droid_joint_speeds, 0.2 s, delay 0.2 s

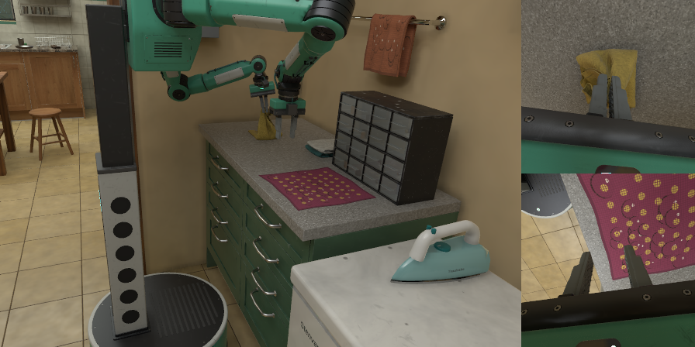R joints 90 51 -124 126 -111 63 -7, 414 -234 1100, -1 0 -100, 100 -7 0, 40. L joints 16 24 -20 106 25 -101 -85, 557 261 1063, 21 0 -98, -92 34 -20, 4. Torso joints 935. Base. Camera -186 -1394 1485, 38 85 -38, 92 -39 5

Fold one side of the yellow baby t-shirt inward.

[0.00, 0.00, 0.00, 0.01, 0.00, 0.00, 0.01, 0.63, 0.16, -0.10, -0.25, -0.19, 0.00, 0.01, -0.18, 0.97, 0.000, 0.000, 0.000, 0.00]
